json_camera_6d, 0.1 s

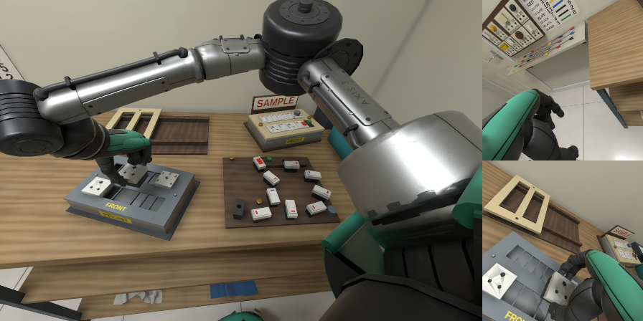R -242 25 413, -9 72 68, 22 -66 72, 41, tips 15 19 124, 24 75 125, 6 75 125, -10 42 56, -22 42 51. L -651 199 63, -8 72 69, 57 60 -56, 33, tips 15 -13 124, 15 -80 126, 6 -43 74, -10 -40 66, -21 -39 60. Base. Head -35 37. Camera 435, 8 -72 -68
{"right": {"position": [-0.242, 0.025, 0.413], "rotation": [-0.972, -0.213, 0.096, 0.216, -0.656, 0.723], "gripper": 0.041, "thumb": [0.015, 0.019, 0.124], "index": [0.024, 0.075, 0.125], "middle": [0.006, 0.075, 0.125], "ring": [-0.010, 0.042, 0.056], "little": [-0.022, 0.042, 0.051]}, "left": {"position": [-0.651, 0.199, 0.063], "rotation": [0.817, -0.346, 0.462, 0.571, 0.599, -0.561], "gripper": 0.033, "thumb": [0.015, -0.013, 0.124], "index": [0.015, -0.080, 0.126], "middle": [0.006, -0.043, 0.074], "ring": [-0.010, -0.040, 0.066], "little": [-0.021, -0.039, 0.060]}, "base": [0.000, 0.000, 0.000], "head": [-0.617, 0.641]}

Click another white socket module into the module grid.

{"right": {"position": [-0.262, 0.033, 0.408], "rotation": [-0.970, -0.221, 0.096, 0.221, -0.655, 0.723], "gripper": 0.026, "thumb": [0.016, 0.030, 0.122], "index": [0.023, 0.070, 0.125], "middle": [0.006, 0.071, 0.124], "ring": [-0.010, 0.042, 0.057], "little": [-0.021, 0.041, 0.051]}, "left": {"position": [-0.651, 0.198, 0.063], "rotation": [0.817, -0.346, 0.462, 0.571, 0.599, -0.561], "gripper": 0.034, "thumb": [0.015, -0.013, 0.124], "index": [0.015, -0.081, 0.125], "middle": [0.006, -0.044, 0.075], "ring": [-0.010, -0.040, 0.067], "little": [-0.021, -0.039, 0.060]}, "base": [0.000, 0.000, 0.000], "head": [-0.617, 0.641]}
